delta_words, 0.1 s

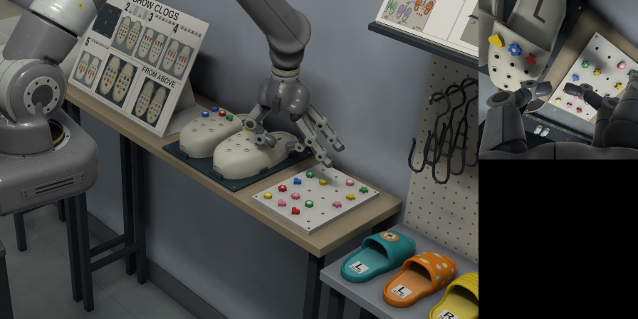R 122 865 1545, 1 100 6, 94 1 -33, 20, tips 0 -23 157, 30 125 157, 0 21 160, -30 117 163. Camera 941, 2 50 86, 100 -4 0

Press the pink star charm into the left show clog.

R right 44 down 17 near 43 tipnear 2 cw 4 close 1t500500500i500500500m500499500r500503497
